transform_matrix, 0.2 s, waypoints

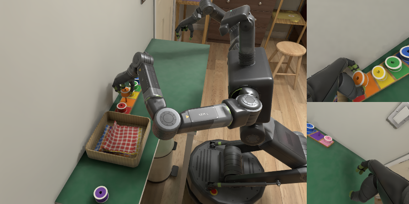R 400 -411 973, 1 0 -100, 99 -14 1, 59, tips 15 9 125, 24 84 125, 6 84 125, -10 40 66, -22 39 60. L 624 111 907, 0 0 -100, -100 3 0, 41, tips 16 -18 124, 24 -74 125, 6 -74 125, -10 -43 56, -22 -41 51. Base. Camera 290 914 1598, 17 -73 -67, -97 -23 -1
right matrix: 0.139 0.990 0.005 0.400 0.990 -0.139 0.000 -0.411 0.000 0.005 -1.000 0.973; gripper: 0.059; thumb: 0.015 0.009 0.125; index: 0.024 0.084 0.125; middle: 0.006 0.084 0.125; ring: -0.010 0.040 0.066; little: -0.022 0.039 0.060
left matrix: -0.033 -0.999 0.002 0.624 -0.999 0.033 0.000 0.111 0.000 -0.002 -1.000 0.907; gripper: 0.041; thumb: 0.016 -0.018 0.124; index: 0.024 -0.074 0.125; middle: 0.006 -0.074 0.125; ring: -0.010 -0.043 0.056; little: -0.022 -0.041 0.051
base: 0.000 0.000 0.000

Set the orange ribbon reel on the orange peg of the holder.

right matrix: 0.140 0.990 0.005 0.400 0.990 -0.140 -0.002 -0.411 -0.001 0.006 -1.000 0.973; index: 0.024 0.083 0.125; ring: -0.010 0.040 0.065; little: -0.021 0.039 0.060
left matrix: -0.027 -1.000 0.002 0.624 -1.000 0.027 0.006 0.112 -0.006 -0.002 -1.000 0.896; gripper: 0.027; thumb: 0.016 -0.030 0.122; index: 0.023 -0.069 0.124; middle: 0.006 -0.069 0.123; ring: -0.010 -0.044 0.055; little: -0.021 -0.041 0.051
